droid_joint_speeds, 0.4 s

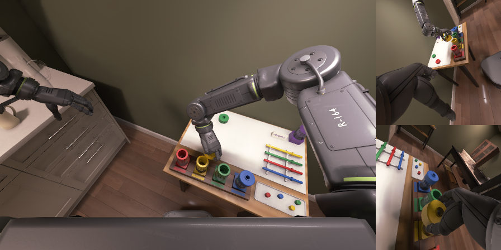R joints 95 12 -130 93 121 -79 -144, 381 -95 1007, 1 0 -100, -87 -49 0, 52, tips 12 9 105, 20 73 105, 6 74 105, -9 36 47, -18 35 43. L joints -45 99 38 96 130 -68 -74, 437 392 1168, 0 1 -100, -26 97 1, 81, tips 13 10 103, 18 -89 104, 3 -90 105, -11 -90 102, -24 -88 86. Torso joints 898. Base. Head 0 55. Camera 126 3 1557, 57 0 -82, 0 -100 0

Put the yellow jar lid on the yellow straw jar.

[0.16, -0.42, -0.08, 0.41, -0.50, -0.02, -0.50, 0.54, 0.000, 0.000, 0.000, 0.000, 0.000, 0.000, 0.000, 0.000, 0.000, 0.000, 0.000, 0.000, 0.000, 0.000, 0.000, -0.01, 0.00, 0.00, 0.00, 0.00, 0.01, -0.01, 0.00, 0.000, 0.000, 0.000, 0.000, 0.000, 0.000, 0.000, 0.000, 0.000, 0.000, 0.000, 0.000, 0.000, 0.000, 0.000, 0.004, 0.000, 0.000, 0.000, 0.00, 0.00]
